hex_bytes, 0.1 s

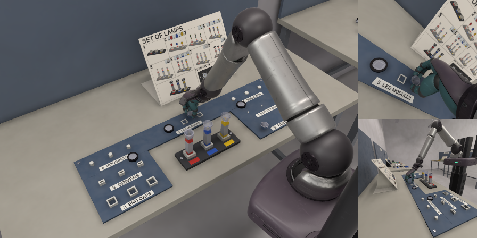R 18 935 982, 0 100 0, -52 0 85, 24, tips 15 27 124, 24 66 125, 6 66 126, -10 40 64, -21 39 58. Camera 962, -2 70 71, 100 3 0

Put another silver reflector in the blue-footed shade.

800800800800800800E7E80080E8057F47F68008008008007FF8007EF800800800
